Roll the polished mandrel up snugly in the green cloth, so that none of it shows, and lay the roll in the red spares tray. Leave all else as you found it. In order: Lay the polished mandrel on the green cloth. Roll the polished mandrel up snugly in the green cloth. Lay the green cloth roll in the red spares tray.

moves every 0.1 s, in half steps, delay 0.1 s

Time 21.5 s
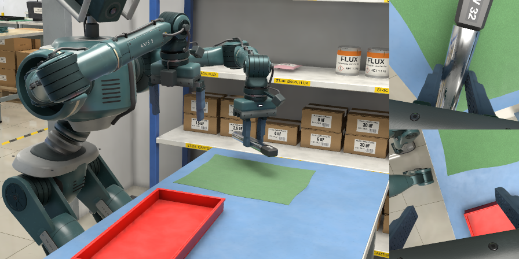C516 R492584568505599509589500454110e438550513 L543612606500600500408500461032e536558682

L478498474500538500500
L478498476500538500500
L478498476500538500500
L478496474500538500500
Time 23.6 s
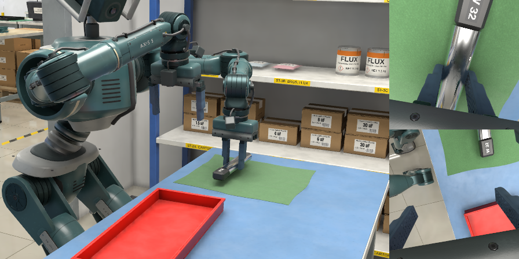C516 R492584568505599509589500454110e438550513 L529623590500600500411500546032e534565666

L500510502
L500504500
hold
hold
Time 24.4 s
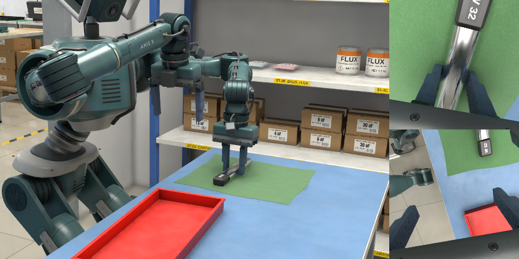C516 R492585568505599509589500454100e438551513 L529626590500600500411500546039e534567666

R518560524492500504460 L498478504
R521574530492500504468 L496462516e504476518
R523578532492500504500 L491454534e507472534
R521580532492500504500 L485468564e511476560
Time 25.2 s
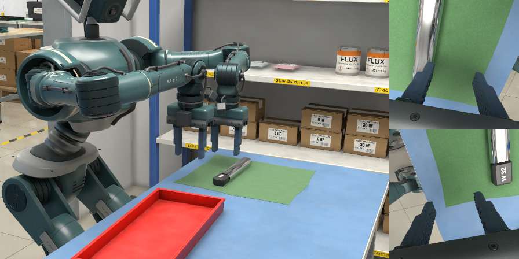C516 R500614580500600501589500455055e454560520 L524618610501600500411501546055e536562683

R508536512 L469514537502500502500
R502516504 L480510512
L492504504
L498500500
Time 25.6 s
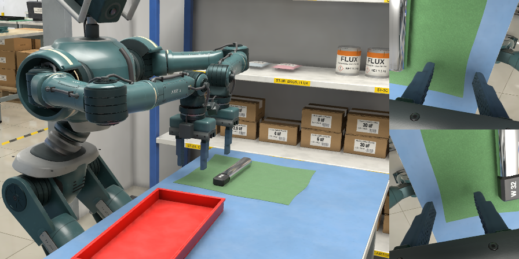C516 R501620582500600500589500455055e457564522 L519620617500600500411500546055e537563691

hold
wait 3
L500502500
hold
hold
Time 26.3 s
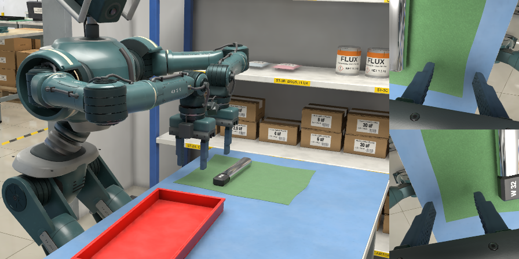C516 R501620582500600500589500455055e457564521 L519620617500600500411500546055e537563691

hold
R500508500500500500475 L502506498500500500475
R500516500 L502512498
R500528500 L502522498
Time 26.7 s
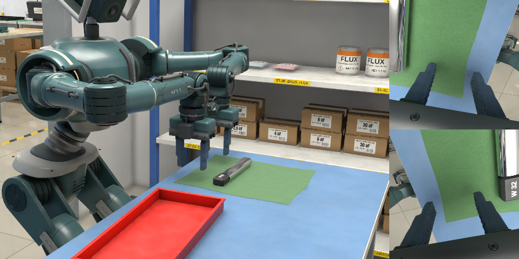C516 R501621582500600500589500455050e457565521 L519621617500600500411500546045e537563691

R500534498 L502526498
R500534498 L502526498
R500526498e500508498 L502520498
R500516500e502500500 L500514500
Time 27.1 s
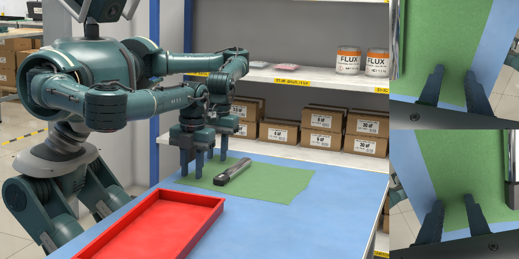C516 R501628581500600500589500455030e457568521 L519626617500600500411500546030e537566690

R500512500 L500510500
R500514500
hold
hold
R502508500500500500497 L502504500500500500497
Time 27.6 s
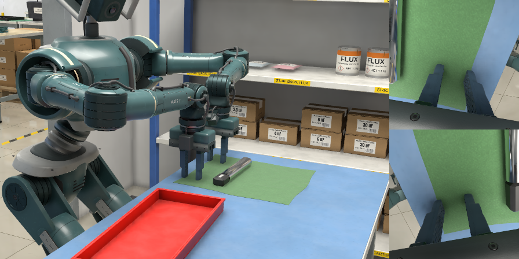C516 R501628581500600500589500455030e457567521 L519627617500600500411500546030e537566690

R504506500500500500508 L504504498
R506504498500500500497 L506504498500500500497
R506504496 L508504498
R508504496 L508504496500500500497
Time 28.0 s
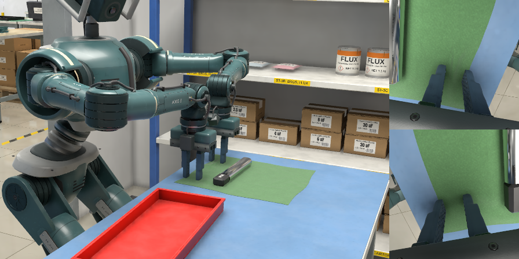C516 R502628581500600500589500455025e458568522 L520627616500600500411500546024e537567690

R508504496500500500497 L508504496
R506504496 L506504496502500500497
R506504496500500500497 L506504498
R506504496 L506504498500500500497
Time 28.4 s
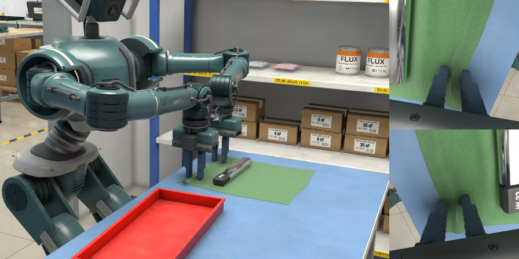C516 R503628581500600500589500455019e458568522 L521627615500600500411500546019e537567690

R506504496500500500497 L506504498
L506504498500500500497
R502504498500500500497
R502504498 L502504500500500500497
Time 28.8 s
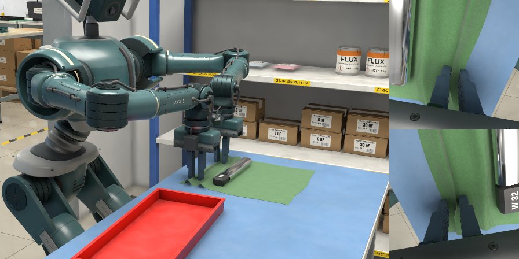C516 R504628580500600500589500454013e458568522 L522627615500600500411500546013e537567689

R502504498500500500497
L502504500500500500497
R500504500500500500497
L500504500502500500497
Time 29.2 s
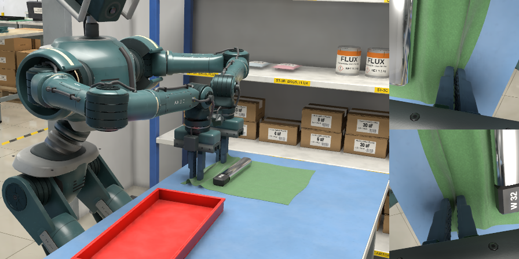C516 R504628580500600500589500454006e458568522 L523627615500600500411500546004e537567689

R500504500500500500497
hold
hold
R500496498 L500498500
R502486496 L502488500500500500508
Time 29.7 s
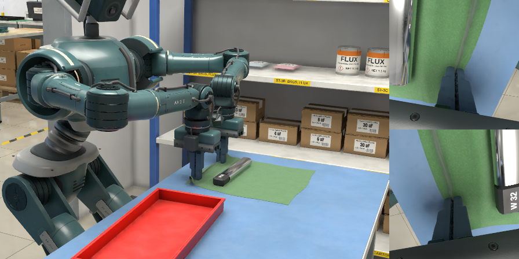C516 R504628580500600500589500454002e458568522 L523627615500600500411500546002e537567689

R508468494500498500508 L508470498
R514454490 L516456496
R522450484 L524454490
R528456481 L532458487
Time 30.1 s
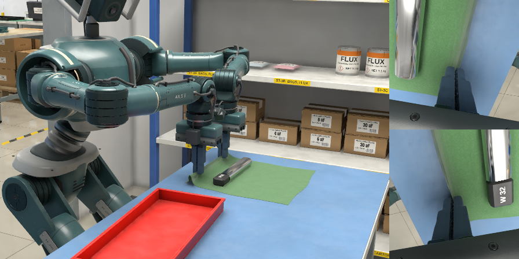C516 R506622579500600500589500455002e458565522 L524622615500600500411500546002e537564689

R540464477 L540466483e498476488
R544478475 L546476481
R549492471 L550490479
R549504471 L550502479
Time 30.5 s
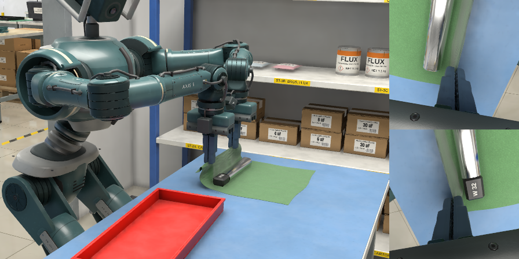C516 R513615575500600501589501455002e459562523 L532615611500600500411500546002e536560687

R544520475e512504510 L546520481
R536532477 L538530485
R526532482 L526532490
R514524490 L514522496
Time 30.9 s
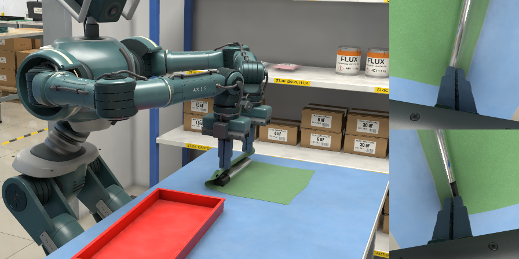C516 R523618570500600501589501455002e462563526 L541617606500600500411500546002e536562682

R504514494 L506514500
hold
hold
L502502504
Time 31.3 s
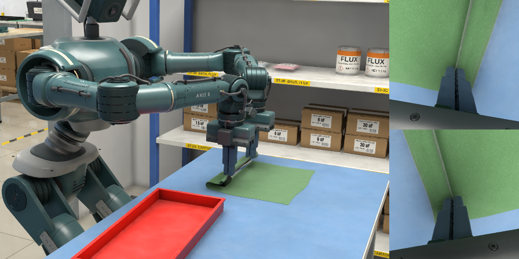C516 R524621569500600501589500455002e463565526 L542620605500600500411500546002e536564681

R500502498498502500540 L502502504500500500540
R502502496498502500540 L504502502500500500540
R506500494500500500540 L508502498500500500540
R516500492500500500540 L516500490500500500540
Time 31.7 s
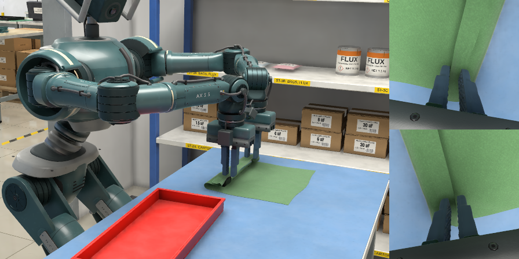C516 R525621568500600500589500455015e463565526 L543620606500600500411500546019e537564682

R524500488500500500540 L524500486500500500540
R530500487500500500540 L530498485
R530496485500500498537 L532494483
R524474492502500498500 L520472486496500496500
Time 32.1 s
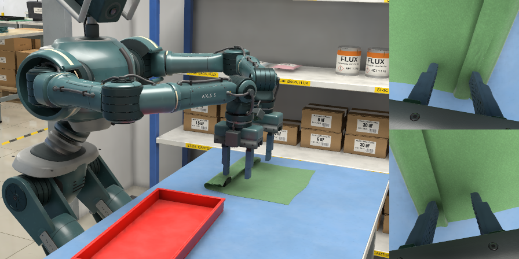C516 R530621566500600500589500455051e465565528 L548620603500600500411500546050e536564679

R516454506508500496500 L504456494488502494500e500472518
R503462530518500490500 L488462502478504488500e503478546
R495486550526500484500 L474484506472508483500
R491502560532500483500 L466500505468508481500
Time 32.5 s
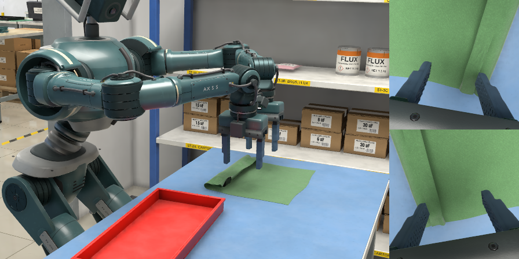C516 R532614569505599509589500455075e465564529 L548613602506599490412510547063e536561681

R489502562534500483500e472526473 L466502505468508481500
R489504562534500483500 L466500505468508481500
R489506560534500485500 L466498505468510481500
R491520552530500487500 L466500505466510481500
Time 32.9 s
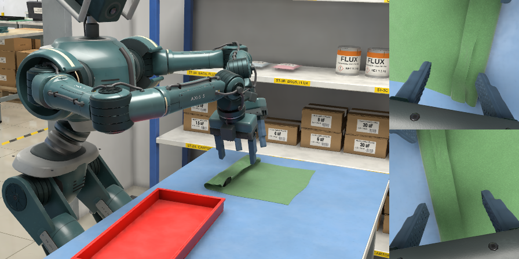C516 R530615582517593532589500455075e460569524 L541613603518593467418533548063e536563696

R493534540522500488500 L464500505466508481500
R498546522512500492500 L464500507468508481500
R500546508 L464498507468508481500
R500536500 L466498507468508483500
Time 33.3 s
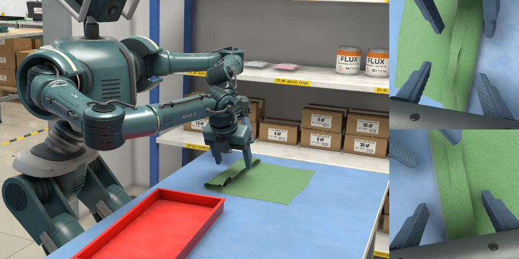C516 R529622589523587544589500455075e456578521 L534613605527579445428555542063e534568708

R500520500 L468496507470508483500
R500508500 L474496506476508486500
R500504500 L482498504484506490500
L492500502492502496500
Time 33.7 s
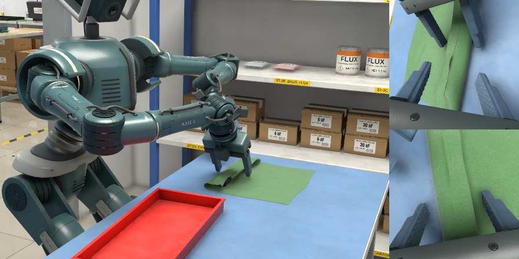C516 R529626589523587544589500455075e456580521 L528612606531563429436569534063e530574717

hold
hold
R500500500500500500460
R500500500500500500460
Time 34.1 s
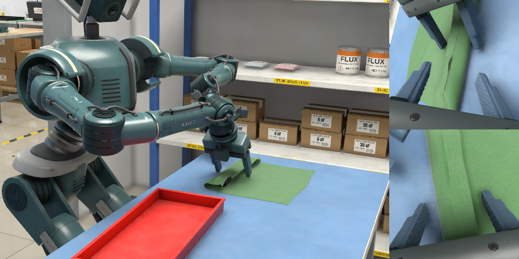C516 R529626589523587544589500455075e456580521 L527612606532561428437571532063e530576719

R500500500500500500460
R500500500500500500460
R500500500500500500460
R500500500500500500460
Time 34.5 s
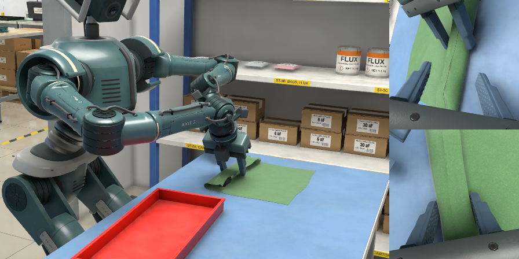C516 R529626589523587544589500455041e456580521 L527612606532562428437571532063e530576719

R500500500500500500490
R500500500500500500490
R500500500500500500490
R500500500500500500490
hold
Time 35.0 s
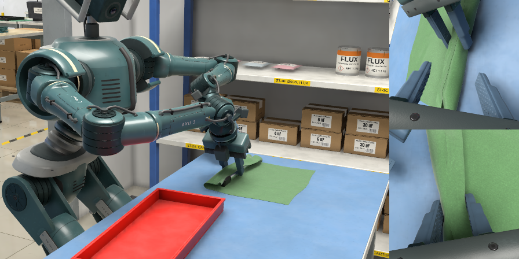C516 R529626589523587545589500455032e456580521 L527612606532562428437571533063e530576719

hold
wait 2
R500490500504500506500
R498478502506500512500
R496470504512500520500
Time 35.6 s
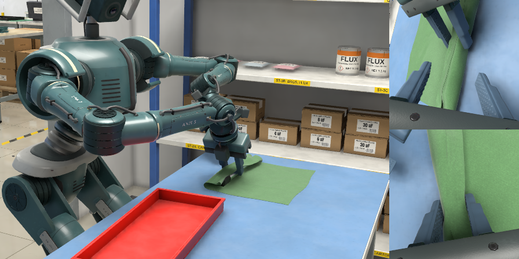C516 R529625589520587546589503455032e456580522 L527612606532562428437571533063e530576719

R492470506516500526500
R490474504517500532500e520492514
R490478504517500532500e522494516
R490484506517500532500e522500518
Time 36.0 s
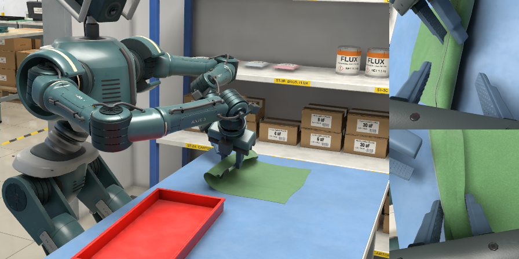C516 R527620590503584554586525456032e459579524 L527612606532562428437571533063e530576719

R492490506517500532500 L500500498
R492494506519500534500 L500504492
R492496504519500534500 L500508486
R492498504517500534500 L499514472
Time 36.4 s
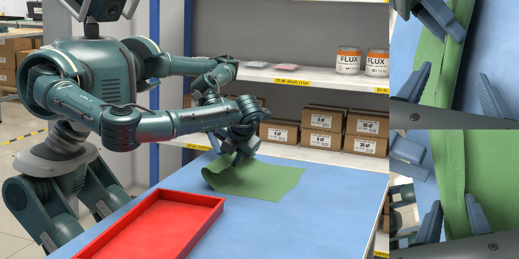C516 R525618591484574565577551461032e464580528 L527612605532562428437571533063e530576718

R494498504515498532500 L501518460
R496498502514498524500 L501520454
R496498500510500516500 L501520456
L499516466
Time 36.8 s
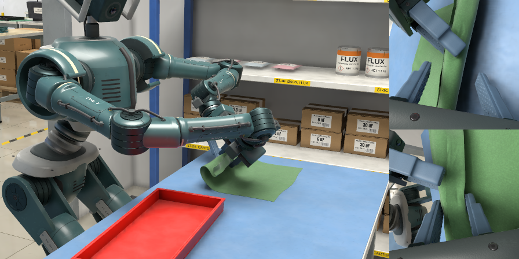C516 R524618592469562572565569468032e468583534 L527616597532562428437571533063e533579710

L500510478
R500498502500500500500
hold
L498500500
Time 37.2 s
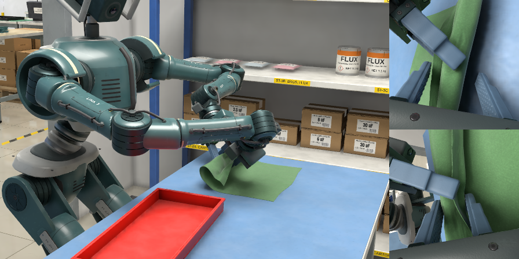C516 R524618592468561572563571468032e469584535 L527618593532562428437571532063e534581705

hold
hold
hold
L500500500500500500460
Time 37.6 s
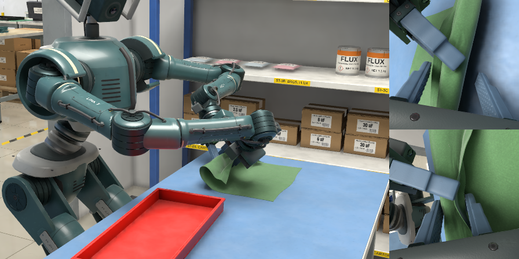C516 R524618592468561572563570468032e469584535 L527618593532562428437571532063e534581704

L500500500500500500460
L500500500500500500460
L500500500500500500460
L500500500500500500460
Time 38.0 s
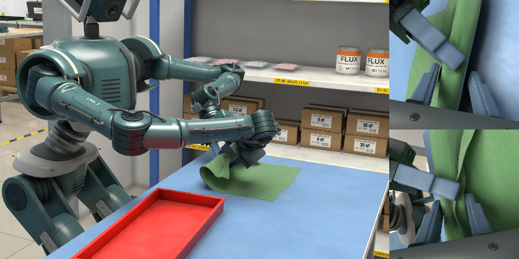C516 R524618592468561572563570468032e469584535 L527618593532562428437571532037e534581704

L500500500500500500467
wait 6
L498500502
hold
hold
R502500498500500500532
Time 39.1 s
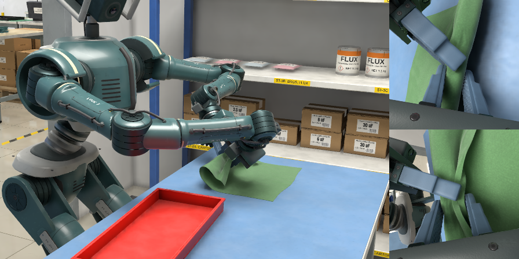C516 R524618592468561572563571468032e469584535 L527618593532561428437571532024e534581705

hold
hold
hold
hold
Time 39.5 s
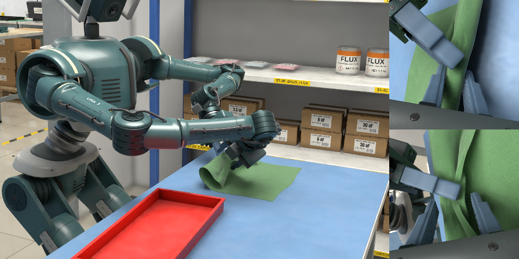C516 R524618592468561573563571468051e469584535 L527618593532562428437570533024e534581704

hold
R498500498498500498500
R490500484492500488500 L492506504506500512500e504484500
R485498470486500474500e461482453 L486514508512500526500
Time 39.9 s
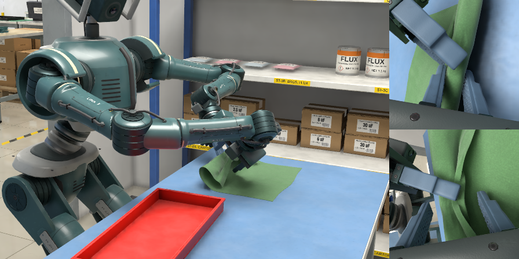C516 R524618592468561572564570468064e469584535 L527618593532562428437570533024e534581704

R481498464483500466500e447476443 L482518508517500534500
R481496470483500466500 L484518508517500536500
R482496478483500466500 L488516506517500536500
R486496484483502466500 L492510506517500534500
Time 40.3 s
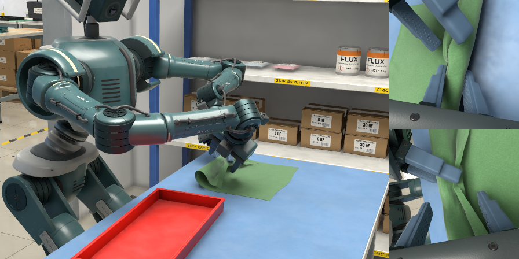C516 R520618585483574565577551461064e460580525 L524622595517575436424551540024e535577703

R490498492481502464500 L496506502517500534500
R494498498483500466500 L498502500517500534500
R496500500483500466500 L502500500517498534500
R498500500483500466500 L502500500517498536500
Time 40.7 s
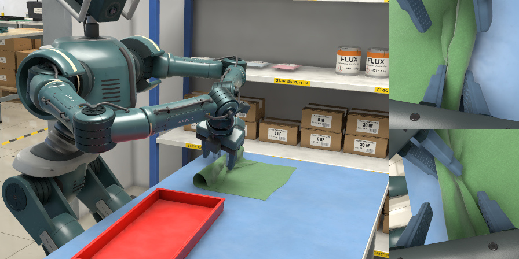C516 R518617583503584555586525456064e451578518 L523624595497584446414525545024e535575700

R498500500481500464500 L500500500517500536500
R498500502481500466500 L500498500517500536500
R496500502483500466500 L500496498517500534500
R496500502483500466500 L502496498517500534500
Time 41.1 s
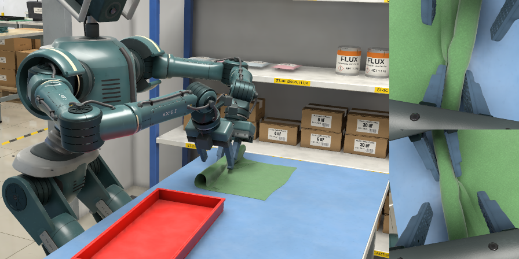C516 R518617583525587543589496455064e445577514 L523624595475587457411497546024e536576694

R498502500483500466500e474496488 L502496500517500534500
R498502500483500466500 L502496500517500536500
R502504504481500466500 L502492500517500536500
R508506510481502466500 L502490498517498534500
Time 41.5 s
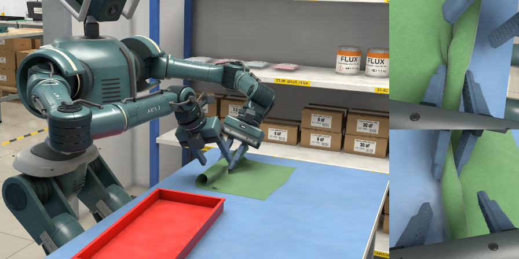C516 R517617584547582533585469457064e440576512 L524624595453583469416469544024e536578687

R518504516483500464500 L502484498517498534500
R524500520483500464500 L502478498517500534500
R534502525481500466500 L502476500517500534500
R540504527483500466500 L502476500515500534500e495500454
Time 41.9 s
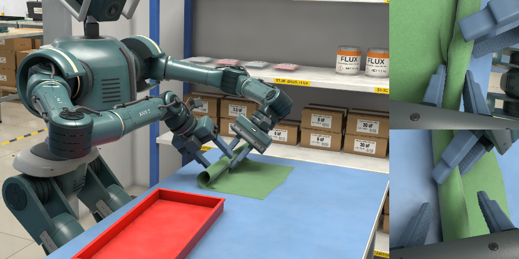C516 R520618587566571523574444463064e441580513 L524621594434572478427443537024e535580678

R530502519488500476500 L502484500510500522500
L502492498504500508500
hold
hold
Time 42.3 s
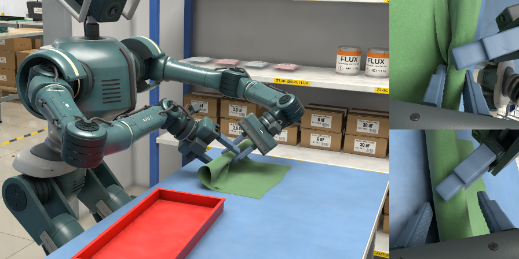C516 R526618591577561517563429468064e446585517 L524618594423561484437429532024e534580672

hold
hold
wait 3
R500500500500500500460
R500500500500500500460
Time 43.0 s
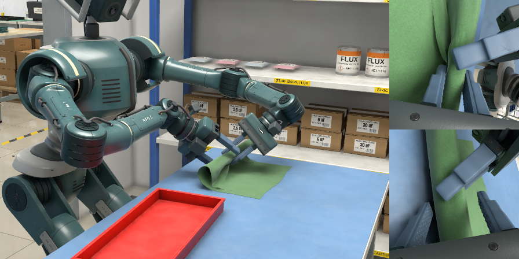C516 R526618591577561517563429468063e446585517 L524618594423562484437430532024e534580672

R500500500500500500460
R500500500500500500460
R500500500500500500460
hold
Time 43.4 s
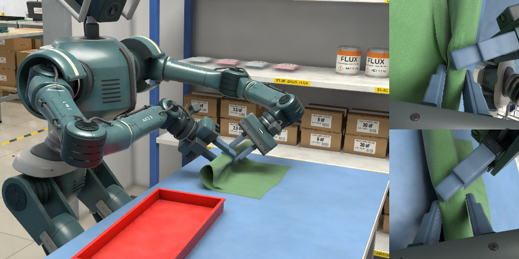C516 R526618590577561517563429468033e446585517 L524618594423562484437430532024e534580672

hold
hold
L502498502500500502540
hold
hold
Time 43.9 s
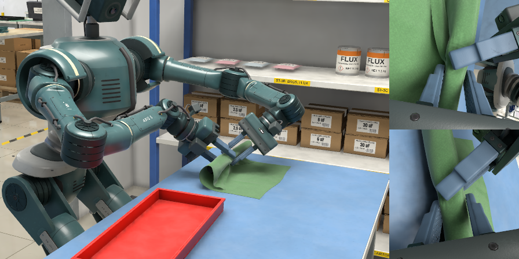C516 R526619591577561517563429468033e446586517 L525618594423561483437429532033e534580672

L498500500
hold
hold
hold
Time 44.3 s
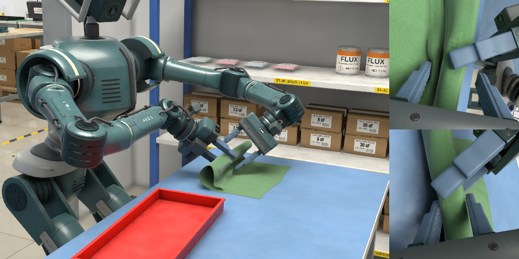C516 R526619591577561517563429468033e446586517 L524618594422561483437429532064e534580672

hold
R496500502504500506500 L504500508496500492500
R488508506510500520500 L514496522490500480500
R484514510515500530500 L519494534485500470500
R484518510517500534500e508480500 L515496536483500466500
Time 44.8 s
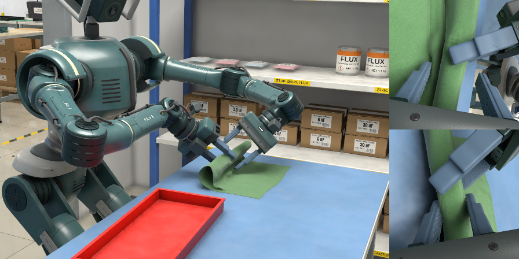C516 R525619591573565519567434466033e446584517 L526618596427565482433434534064e535579676

R488518508519500534500e508480500 L509500530483500464500
R490516506519500534500 L506500524483500464500
R494512502519500534500 L504500516483500466500
R498506500519500534500 L500502508483502466500
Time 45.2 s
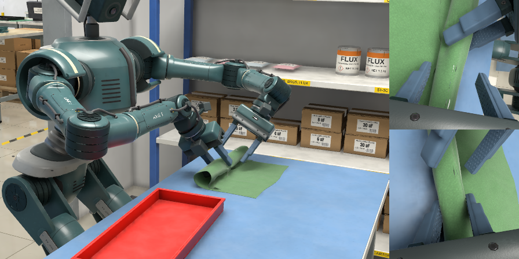C516 R522624593555579528581458459033e448581517 L528617603445579472419458541064e536576691

R502504500517500534500 L498506502483502466500
R502506500517500534500 L498508502483500466500e495488540
R502506500517500534500 L500506502481500466500
R500502500519500534500 L498502502481500464500
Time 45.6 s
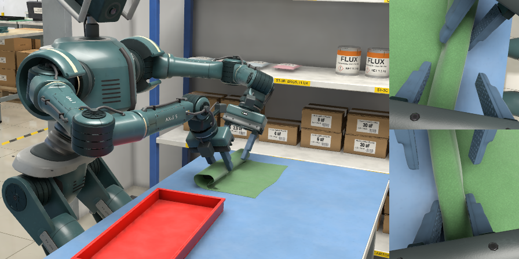C516 R522625593534586539588485455033e451580518 L528618604466586462412485545064e536574700

R500498500519500534500 L498500500483500466500
R502494498519500534500 L498496500483500466500
R502490498517500534500 L498494500483500466500
R502490500517500534500 L498494502483500466500
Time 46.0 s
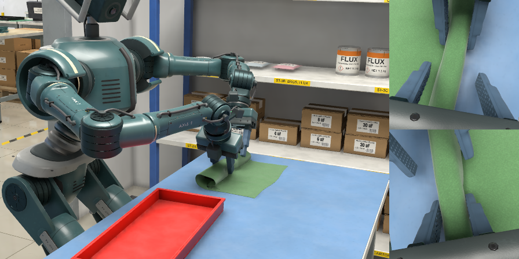C516 R523625592512586550588514455033e455582521 L528618604488586450412514545064e534573707

R502488500519500534500 L498496498483500464500
R502488498519500536500 L498500492483500464500
R502484498517500534500e530500527 L498502482483500466500
R502480500517500534500e530496527 L498502474483500466500
